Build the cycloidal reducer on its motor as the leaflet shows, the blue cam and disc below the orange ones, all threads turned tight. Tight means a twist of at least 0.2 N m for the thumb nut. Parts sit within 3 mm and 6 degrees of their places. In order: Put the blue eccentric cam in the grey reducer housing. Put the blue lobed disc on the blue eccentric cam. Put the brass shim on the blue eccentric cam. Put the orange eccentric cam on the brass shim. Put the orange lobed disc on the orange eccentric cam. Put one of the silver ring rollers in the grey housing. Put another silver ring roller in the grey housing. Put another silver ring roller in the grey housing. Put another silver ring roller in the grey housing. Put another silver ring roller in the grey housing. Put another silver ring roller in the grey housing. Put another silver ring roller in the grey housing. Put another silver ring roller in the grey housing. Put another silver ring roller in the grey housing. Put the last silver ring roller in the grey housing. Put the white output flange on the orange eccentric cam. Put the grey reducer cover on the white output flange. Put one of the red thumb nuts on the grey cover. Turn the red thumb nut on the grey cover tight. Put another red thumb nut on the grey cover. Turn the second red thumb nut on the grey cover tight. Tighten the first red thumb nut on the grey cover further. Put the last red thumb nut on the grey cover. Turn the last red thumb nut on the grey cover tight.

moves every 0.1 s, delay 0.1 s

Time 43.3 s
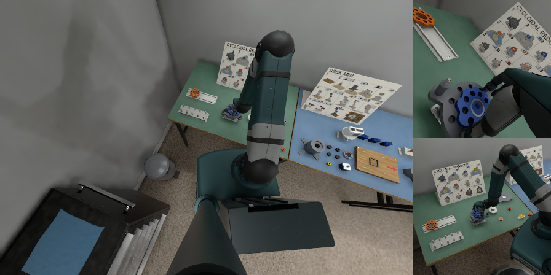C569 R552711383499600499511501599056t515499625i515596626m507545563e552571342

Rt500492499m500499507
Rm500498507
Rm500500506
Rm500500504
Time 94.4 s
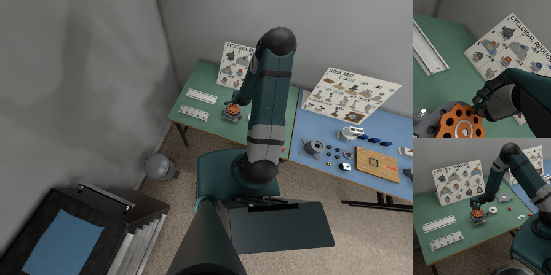C569 R551705394500600504509496600000t516540624i524556625m507556625e551568340

Rt500497500i500503500m500503500
Rt500496500i500505500m500505500
Rt500493500i500507500m500506500
Ri500504500m500504500
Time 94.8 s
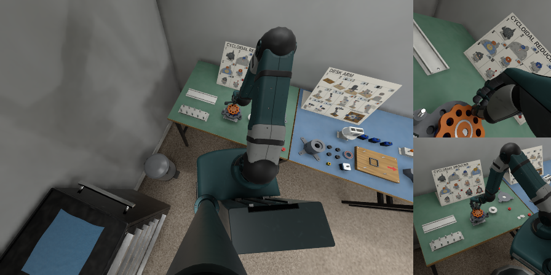C569 R551705394500600504509496600006t516537625i524559625m507559625e551568340

Ri500501500m500501500
hold
hold
Rt499500500
R500494500
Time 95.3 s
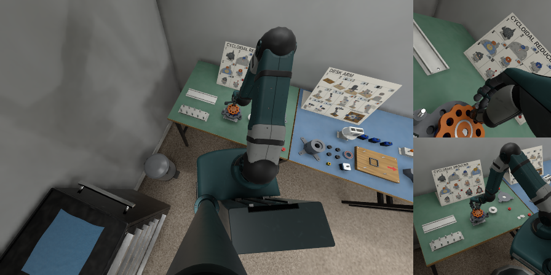C569 R551705394500600504509496600015t516532624i524562625m507562625e551568340

R499486499
R488479496500498500500
R474478491499494500500
R460483486498491500500
